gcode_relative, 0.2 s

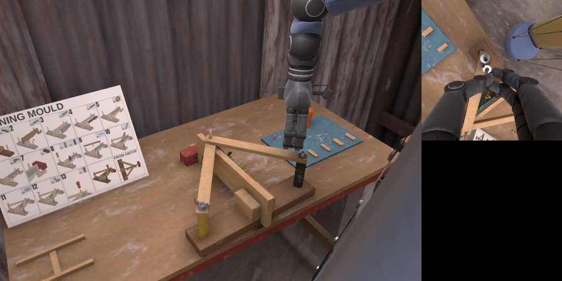R 577 -370 1011, -14 15 -98, -72 67 20, 0, tips 0 -8 175, 15 8 177, -15 4 176. Base. Camera 58 247 1593, 67 -45 -59, -58 -82 -3

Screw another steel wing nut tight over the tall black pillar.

G91 G1 X-5.9 Y-6.0 Z-1.2 A-0.1 B-0.7 C0.0 S0.0
